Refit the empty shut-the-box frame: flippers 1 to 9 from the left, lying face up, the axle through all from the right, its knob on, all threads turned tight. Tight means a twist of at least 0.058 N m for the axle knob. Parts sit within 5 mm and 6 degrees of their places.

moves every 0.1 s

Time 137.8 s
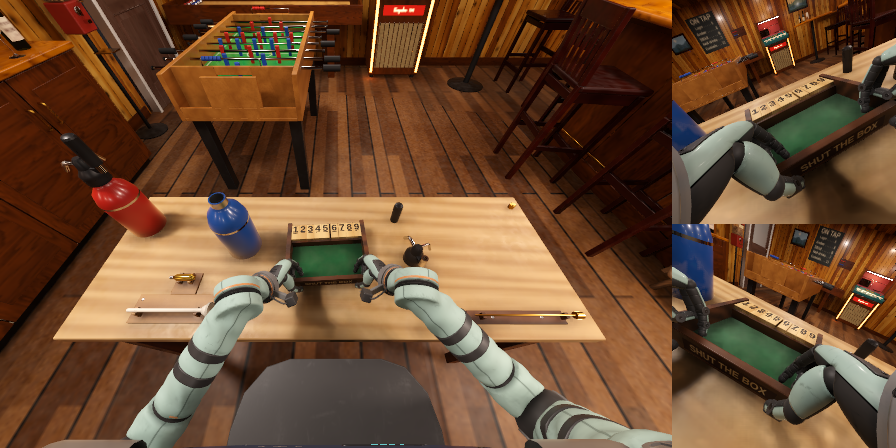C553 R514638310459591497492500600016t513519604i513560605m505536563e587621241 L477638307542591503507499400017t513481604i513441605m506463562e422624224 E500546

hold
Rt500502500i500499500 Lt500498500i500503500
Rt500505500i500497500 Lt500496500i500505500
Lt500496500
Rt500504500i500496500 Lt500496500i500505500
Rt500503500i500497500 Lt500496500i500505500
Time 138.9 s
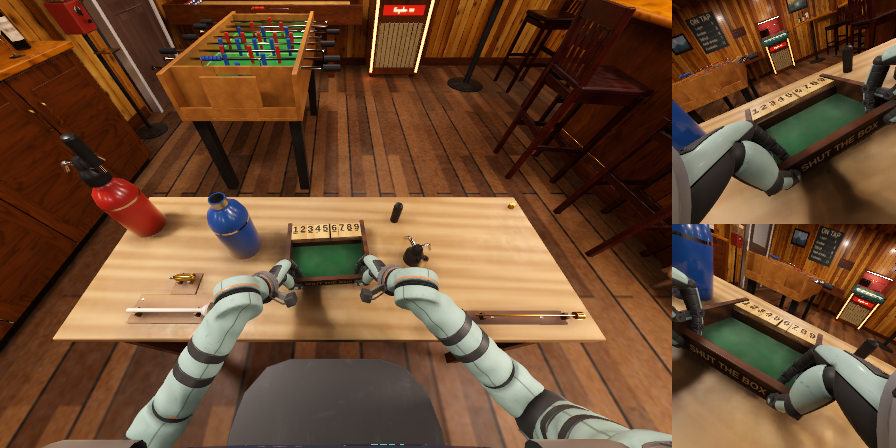C553 R514638310459591497492500600004t513528604i513552605m506536563e587621241 L477638307542591503507500400004t513473604i513450606m506463562e422624224 E500546

Ri500496500 Lt500496500
Rt499500500i500498500 Lt500497499i501507498
Rt500506498i501493498m500500499 Lt501491497i503515495m500500498
Rt501513495i502487495m500500497 Lt502485494i504521492m500500497
Rt502519492i503482492 Lt502483493i504521491
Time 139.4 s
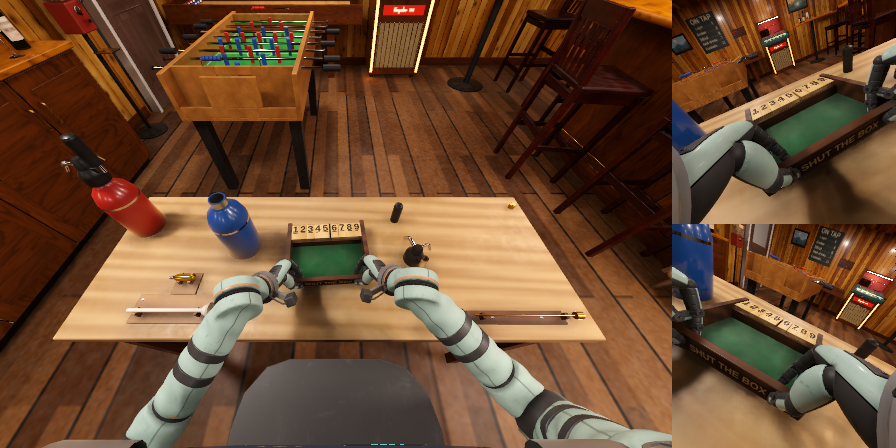C553 R514638310459591497492500600001t513529604i513549605m506536562e587621240 L477638307542591503507499400001t513471604i514451606m506463561e422624224 E500546

R501498499t502518493m500500497 L502498497500499500500m500500497
R503498498500499500500t502518493i503483493m500500497 L504498495500498500500m500500497
R507498498500496500500 L508498492500496500500
R511498497500494500500m500500497 L512498489500494500500m500500497
R514498497500493500500 L515499487500493500500e513501490
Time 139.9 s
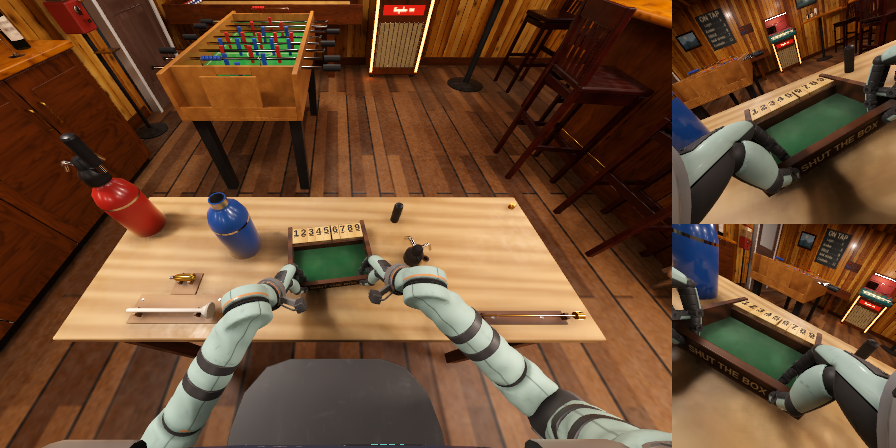C553 R518638309459591494486500599000t513530604i513549605m506537557e592619241 L481638304541591506515499401001t513471604i513452605m506463556e427625220 E500546

R515498497500492501500 L517498486500492500500e507500494
R514499497500492500500m500500497 L516498486500493500500m500500498e506500497
R512499497500493500500 L513498488500494500500e504501499
R507498498500496500500 L509498492500496500500e501501502
R504498498500498500500 L505498495500498500500m500499498e499500503
